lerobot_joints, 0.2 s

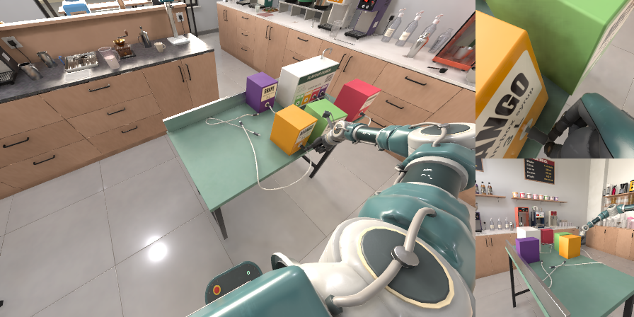R joints 74 78 -115 62 -58 33 -127, 472 -585 54, 26 58 -77, 29 -81 -51, 0, tips 14 40 124, 16 56 126, 7 44 64, -10 42 57, -22 41 51. Torso joints 832. Base. Camera 119 -38 686, 56 -24 -80, -40 -92 0
{"j1.pos": 74.0, "j2.pos": 78.2, "j3.pos": -114.6, "j4.pos": 61.6, "j5.pos": -58.3, "j6.pos": 32.6, "j7.pos": -126.8, "grip.pos": 0, "thumb_x.pos": 14.3, "thumb_y.pos": 39.9, "thumb_z.pos": 124.2, "index_x.pos": 15.9, "index_y.pos": 56.3, "index_z.pos": 125.9, "middle_x.pos": 6.7, "middle_y.pos": 44.3, "middle_z.pos": 63.8, "ring_x.pos": -9.9, "ring_y.pos": 42.0, "ring_z.pos": 56.5, "little_x.pos": -21.9, "little_y.pos": 41.1, "little_z.pos": 51.3, "t1.pos": 832.1, "forward.pos": 0.0, "left.pos": 0.0, "turn_left.pos": 0.0}

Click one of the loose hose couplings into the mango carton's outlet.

{"j1.pos": 74.4, "j2.pos": 77.7, "j3.pos": -114.6, "j4.pos": 61.8, "j5.pos": -58.9, "j6.pos": 32.5, "j7.pos": -125.9, "grip.pos": 0, "thumb_x.pos": 20.7, "thumb_y.pos": 81.3, "thumb_z.pos": 98.4, "index_x.pos": 25.2, "index_y.pos": 14.1, "index_z.pos": 98.0, "middle_x.pos": 6.7, "middle_y.pos": 45.0, "middle_z.pos": 62.9, "ring_x.pos": -9.9, "ring_y.pos": 42.6, "ring_z.pos": 55.9, "little_x.pos": -21.7, "little_y.pos": 41.7, "little_z.pos": 51.1, "t1.pos": 832.1, "forward.pos": -0.1, "left.pos": 0.0, "turn_left.pos": 0.0}
